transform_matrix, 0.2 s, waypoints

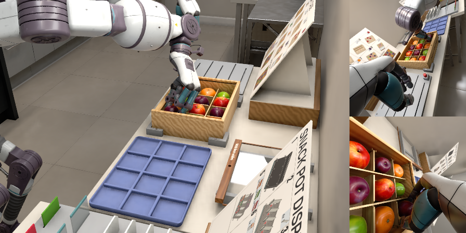R 818 42 864, -35 -35 -87, 71 -71 0, 25, tips 22 27 153, 22 88 155, 9 56 78. L 745 436 960, 0 0 -100, -71 71 0, 16, tips 22 -40 153, 34 -76 155, 9 -76 154. Base. Camera 1154 -966 1459, -27 82 -50, 95 31 -1
right matrix: 0.613 0.708 -0.352 0.818 0.614 -0.707 -0.351 0.042 -0.497 -0.001 -0.868 0.864; gripper: 0.025; thumb: 0.022 0.027 0.153; index: 0.022 0.088 0.155; middle: 0.009 0.056 0.078
left matrix: -0.709 -0.705 0.002 0.745 -0.705 0.709 -0.002 0.436 0.000 -0.003 -1.000 0.960; gripper: 0.016; thumb: 0.022 -0.040 0.153; index: 0.034 -0.076 0.155; middle: 0.009 -0.076 0.154
base: 0.000 0.000 0.000

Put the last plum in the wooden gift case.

right matrix: 0.613 0.708 -0.352 0.818 0.614 -0.706 -0.351 0.042 -0.497 -0.001 -0.868 0.864; gripper: 0.030; thumb: 0.020 0.021 0.153; index: 0.022 0.093 0.155
left middle: 0.009 -0.077 0.154
